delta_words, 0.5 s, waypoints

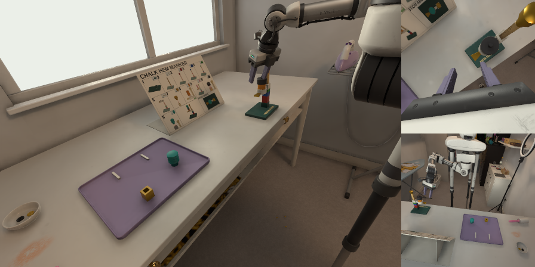R 213 232 782, -12 93 34, 91 -4 42, 55. Base. Camera 436, -6 52 85, 99 11 0

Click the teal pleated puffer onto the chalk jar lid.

R left 125 down 17 near 138 tipnear 2 ccw 10 B500500500
